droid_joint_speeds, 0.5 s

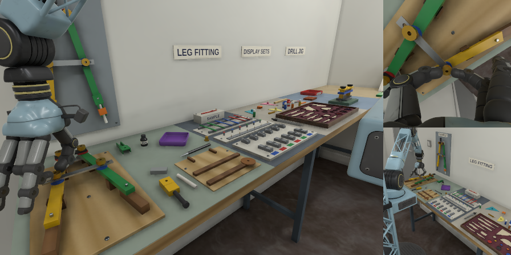R joints -38 50 3 83 0 47 -93, 650 505 58, -2 3 -100, -68 73 4, 16, tips 0 -21 157, 30 108 170, 0 18 159, -30 105 172. Torso joints 488. Camera 140 532 297, 71 -63 -33, -67 -74 -4

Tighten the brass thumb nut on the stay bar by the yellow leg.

[-0.30, -0.01, -0.44, 0.06, 0.44, -0.06, 1.52, 0.99, 0.000, 0.000, 0.000, 0.000, -0.016, 0.008, 0.000, -0.002, 0.000, 0.000, -0.010, 0.004, 0.000]
